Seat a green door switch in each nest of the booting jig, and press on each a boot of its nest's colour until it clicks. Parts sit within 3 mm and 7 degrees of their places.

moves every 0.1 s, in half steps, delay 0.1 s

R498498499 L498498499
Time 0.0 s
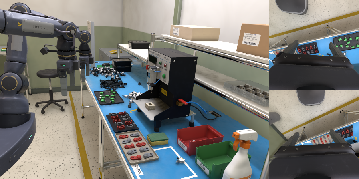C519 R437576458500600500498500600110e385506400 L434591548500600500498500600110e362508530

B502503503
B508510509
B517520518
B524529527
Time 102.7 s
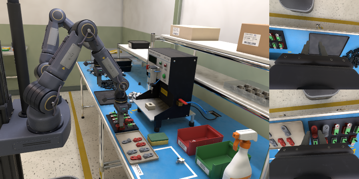C519 R487643513500600500465500594028e445521498 L444619601500600500465500594030e382512596

R538484448
R556494425500498500500
R568500408
R570502401
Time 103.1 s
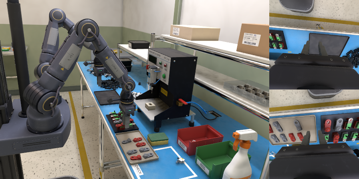C519 R497641500500600501464499593028e449519490 L444619601500600500465500594030e382512596

R574508399
R572514400499498498500e553528457
R563520412e550532467
R553524424e546534468
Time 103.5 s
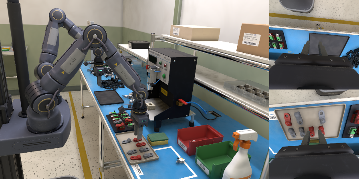C519 R514644476500600500463500593028e463525476 L444619601500600500465500594030e382512596

R535518451e530526477
R516508475e516514491
R504500492
R500500497
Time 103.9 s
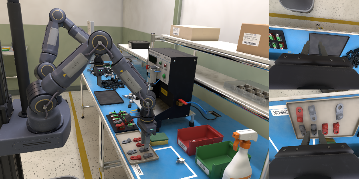C519 R519646469500600500463500593028e467529473 L444619601500600500465500594030e382512596

R499500498500500500500
hold
hold
R498504501
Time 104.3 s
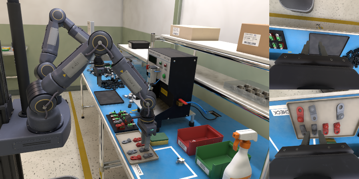C519 R519647469500600500463500593028e467529473 L444619601500600500465500594030e382512596

R498510501
R497520500
R497526500
R497524500
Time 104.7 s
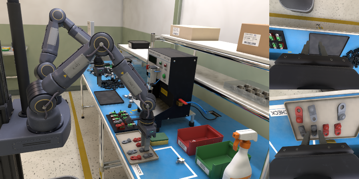C519 R519650469500600500463500593028e468530473 L444619601500600500465500594030e382512596

R499514498500500500472
R499506498
hold
hold
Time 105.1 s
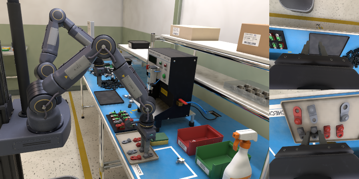C519 R519653469500600500463500593028e470533473 L444619601500600500465500594030e382512596

hold
hold
hold
R499486498
R498472501
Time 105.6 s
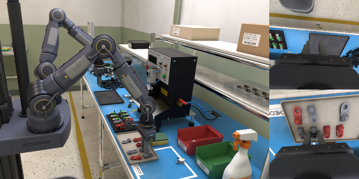C519 R519653469500600500463500593021e470533473 L444619601500600500465500594030e382512596

R494456512
R488444527
R478456554
R470476583
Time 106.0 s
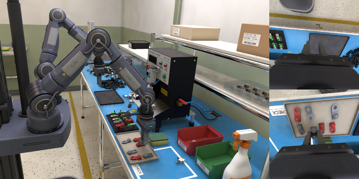C519 R517642476500600500463500593021e463526476 L444619601500600500465500594030e382512596

R463490603
R460496616500502500500
R457498618e467504573
R458500617
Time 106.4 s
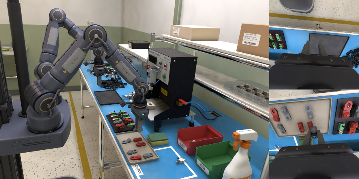C519 R510641497500600500464500593021e458524485 L444619601500600500465500594030e382512596

R464498601
R469498584
R482498552
R489500526
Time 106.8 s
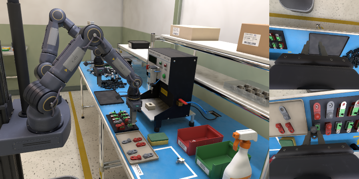C519 R503641518500600500464500593021e452526499 L444619601500600500465500594030e382512596

hold
R498498501
hold
hold
R500504497500502500500
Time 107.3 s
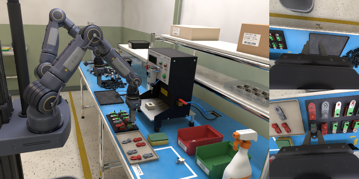C519 R502641520500600500464500593021e451526500 L444619601500600500465500594030e382512596

R499512496
R498518497
R499522498
R499522498
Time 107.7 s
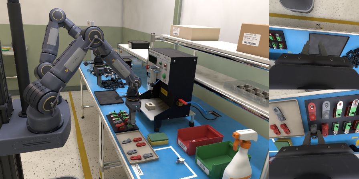C519 R502644520500600500465500594021e452527501 L444619601500600500465500594030e382512596

R499520498
R499520498
R499522498
R499524498
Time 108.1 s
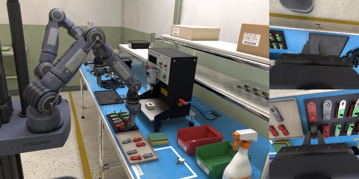C519 R502647520500600500465500594021e454529502 L444619601500600500465500594030e382512596

R499526498
hold
hold
R499512498
R499500498500500500510
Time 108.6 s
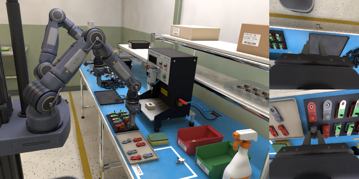C519 R502647520500600500465500594021e454530502 L444619601500600500465500594030e383512596

R499498498500500500507
hold
hold
R499496498
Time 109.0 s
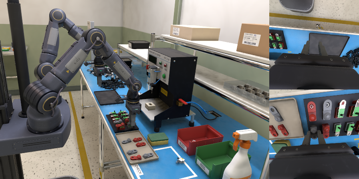C519 R503647520500600500465500594028e454529502 L444619601500600500465500594030e382512596

R499486498
R499476496
R502472483500498500500
R509474466500494500500
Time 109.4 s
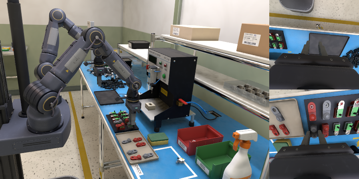C519 R503644520500600500465500594028e453528501 L444619601500600500465500594030e382512596

R517488437500488500500
R526504412500482500500e528496454
R531518399500480500500e537504449
R528524401500482500500
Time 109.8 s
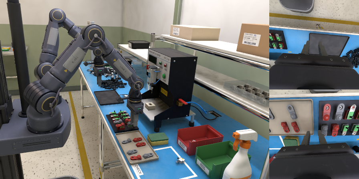C519 R507642504500600500455500589028e458525489 L444619601500600500465500594030e382512596

R520520427500488500500
R512514453500492500500
R504506479
R500500493499498498500
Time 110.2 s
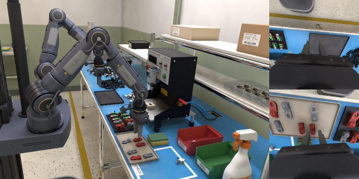C519 R511646491499600500448499585028e462527483 L444619601500600500465500594030e382512596

hold
R500498500
hold
hold
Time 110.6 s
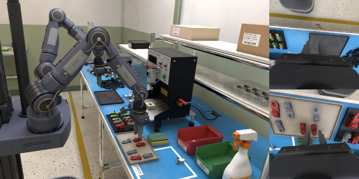C519 R511646490500600500447500585028e462527483 L444619601500600500465500594030e382512596

R499504498
R499512498
R499522498
R498526501
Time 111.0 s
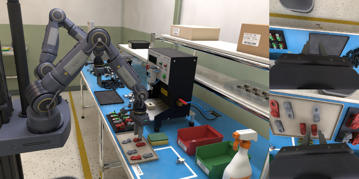C519 R511648490500600500447500585028e463528483 L444619601500600500465500594030e382512596

R497522500
R499514498502500499472
R499508498
hold
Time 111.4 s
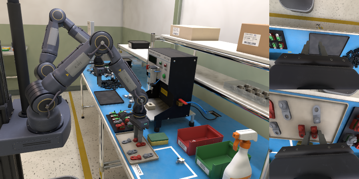C519 R511653490500600500447500585028e465530483 L444619601500600500465500594030e382512596

hold
hold
hold
R499496498
R499486498
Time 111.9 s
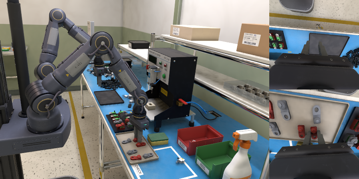C519 R511653490500600500447500585021e465530483 L444619601500600500465500594030e382512596

R498472501
R494456512500502500500
R488444527
R477454555500504500500
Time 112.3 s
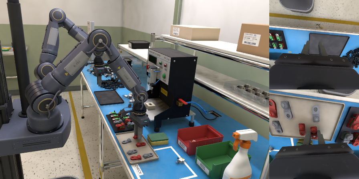C519 R511647491501600500448500585021e462527483 L444619601500600500465500594030e382512596

R469476581498508501500
R462490605498510501500e466504568
R457496616501510502500e465510572
R457498618503508500500
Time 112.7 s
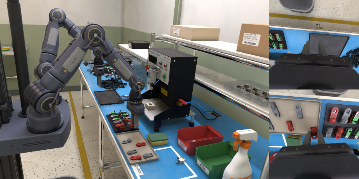C519 R505641508500600499452501588021e454524493 L444619601500600500465500594030e382512596

R457500616502508499500
R456500617500510500500
R455500620500510500500
R459498611502510499500
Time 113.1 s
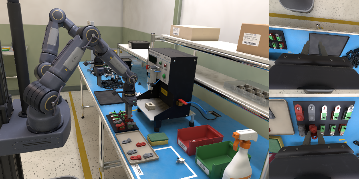C519 R496641535500600499458500591021e446528508 L444619601500600500465500594030e382512596

R462498599503508500500
R473498571501506502500
R483500543500504500500
R490498520
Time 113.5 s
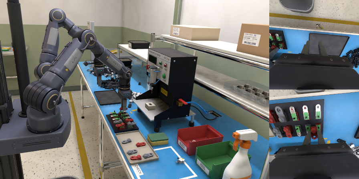C519 R489641556500600500464500593021e440534518 L444619601500600500465500594030e382512596

R498498504
hold
hold
hold
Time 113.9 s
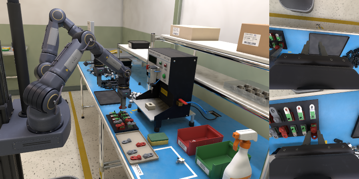C519 R488641559500600500465500594021e439535520 L444619601500600500465500594030e382512596

R499504498
R499510498
R499518498
R498522497
R499522496e503514510
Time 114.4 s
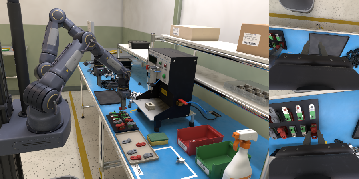C519 R488643560500600500465500594021e440536521 L444619601500600500465500594030e382512596

R500520497e503514510
R499518498e503512508
R499520498e505512506
R499524498e505514506
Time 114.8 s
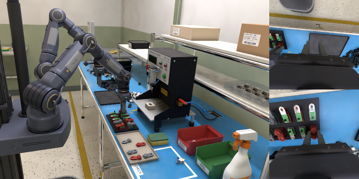C519 R488647559500600500465500594021e440538522 L444619601500600500465500594030e382512596

R499526498e505514506
Re505514506
hold
hold
hold
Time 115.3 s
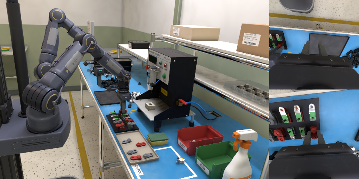C519 R488647559500600500465500594021e441538522 L444619601500600500465500594030e383512596

R499512498
R499500498500500500510
R499498498500500500507
hold
hold
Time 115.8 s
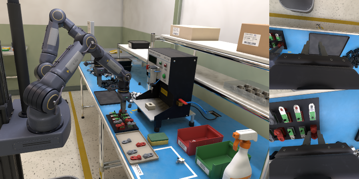C519 R488647559500600499465500594021e440538522 L444619601500600500465500594030e382512596

hold
hold
R499496498
R499486498
R499476496
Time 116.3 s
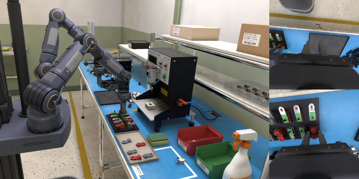C519 R488647560500600500465500594028e440538522 L444619601500600500465500594030e382512596

R501470482
R504472462500498500500
R509484433500494500500
R513494405500492500500
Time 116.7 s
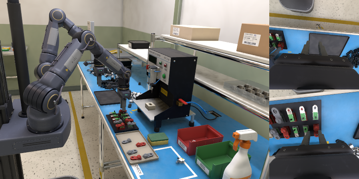C519 R488641556500600500464500593028e439533518 L444619601500600500465500594030e382512596

R516498385500492500500e520462444
R516500375500490500500e522464440
R516500372500490500500e526468435
R516500375500490500500
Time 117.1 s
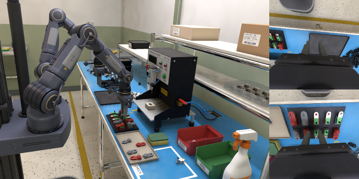C519 R491641532500600500458500591028e444525506 L444619601500600500465500594030e382512596

R517502374500490500500
R517508374500490500500
R515516381500492500500
R513522392497492500500
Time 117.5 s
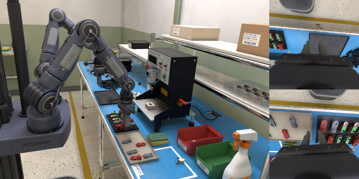C519 R495642504500600501451499587028e450520489 L444619601500600500465500594030e382512596

R510522414497494500500
R506516445500496500500
R502506473
hold
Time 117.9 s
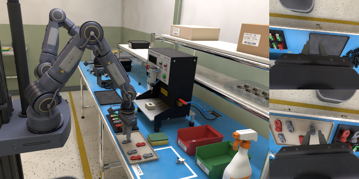C519 R497646486500600500447500585028e456521478 L444619601500600500465500594030e382512596

hold
hold
hold
R499506498
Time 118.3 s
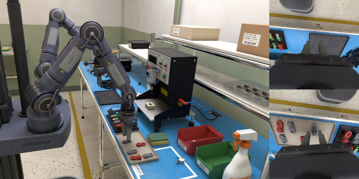C519 R497646485500600500447500585028e456521478 L444619601500600500465500594030e382512596

R499512498500498500500
R499520498
R499526498
R499522498
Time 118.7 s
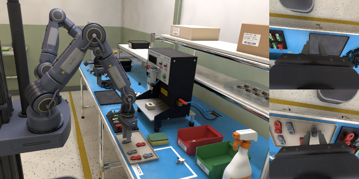C519 R497650485500600500446500584028e458522479 L444619601500600500465500594030e382512596

R498514501500500500472
R498506501
R499502498
hold
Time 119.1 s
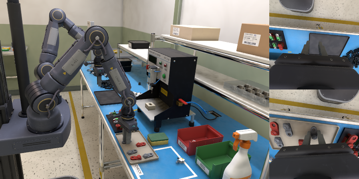C519 R497653485500600500446500584022e461525479 L444619601500600500465500594030e382512596

R499496498
R499486498
R497474500
R493456510
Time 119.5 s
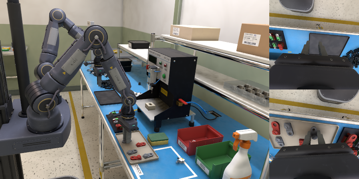C519 R497651485500600500446500584021e460524479 L444619601500600500465500594030e382512596

R488444527500502500500e454470512
R477456555500506500500
R467476583500508500500
R460490603500508500500
